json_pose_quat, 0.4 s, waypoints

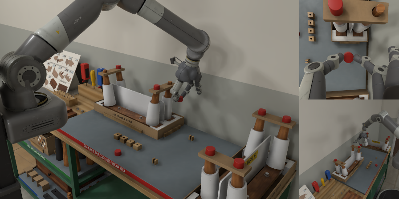R 688 -108 1029, 5 34 -94, 100 6 7, 24, tips 0 -26 176, 30 107 171, 0 21 177, -30 106 172. Base. Camera -206 -923 1515, 60 70 -39, 75 -66 0
{"arm": {"position": [0.688, -0.108, 1.029], "rotation": [0.102, -0.671, -0.720, -0.143], "gripper": 0.024, "thumb": [0.000, -0.026, 0.176], "index": [0.030, 0.107, 0.171], "middle": [0.000, 0.021, 0.177], "ring": [-0.030, 0.106, 0.172]}, "base": [0.000, 0.000, 0.000]}

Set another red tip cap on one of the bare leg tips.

{"arm": {"position": [0.682, -0.074, 1.071], "rotation": [0.074, -0.803, -0.570, -0.158], "gripper": 0.010, "thumb": [0.000, -0.017, 0.173], "index": [0.030, 0.100, 0.174], "middle": [0.000, 0.008, 0.172], "ring": [-0.030, 0.109, 0.170]}}
